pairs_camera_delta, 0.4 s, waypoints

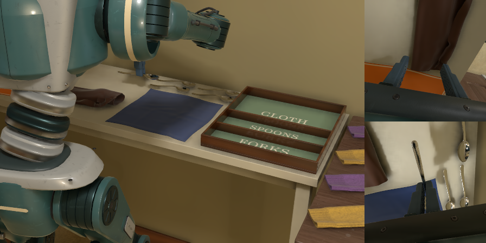R -128 -154 1687, 6 82 57, 42 -54 73, 5. L -373 -150 1681, -1 89 46, -38 42 -82, 60. Base. Camera 719, 1 -89 -46

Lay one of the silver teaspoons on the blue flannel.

R: position x=+60 y=+74 z=-115 rotation rx=-2.0 ry=+0.0 rz=+0.8 | L: position x=+0 y=+0 z=+0 | base forward=+0 left=+0 turn_left=+0.0
